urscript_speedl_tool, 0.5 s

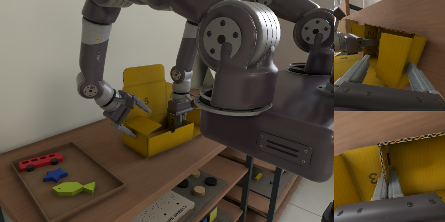R 52 407 911, -1 100 -1, -73 -1 -68, 6. L -93 324 785, 55 70 46, -52 72 -46, 87. Base. Camera 428, 0 34 94, 100 0 0

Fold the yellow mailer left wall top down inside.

speedl(in_tool([0.000, 0.001, 0.000, 0.00, 0.00, 0.00]), a=5) # right
rq_move(255) # right
speedl(in_tool([-0.001, 0.031, 0.012, -0.31, 0.00, -0.02]), a=5) # left
rq_move(106) # left
set_base([0.000, 0.000, 0.000])
